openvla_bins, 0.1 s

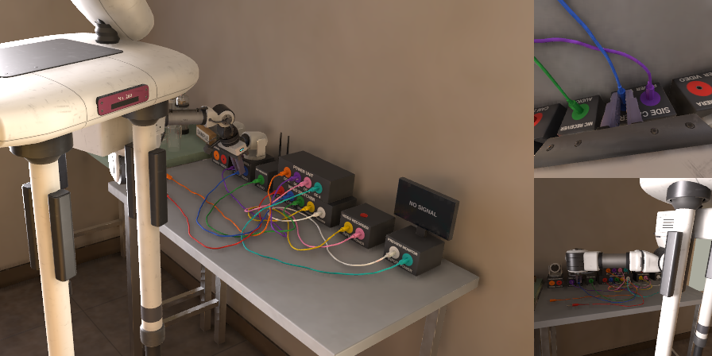R -95 -30 2159, 23 78 58, -63 -34 70, 12. Base. Camera 1729, 6 -92 -40

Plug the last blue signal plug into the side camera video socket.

129 128 129 128 128 128 1 128 128 128
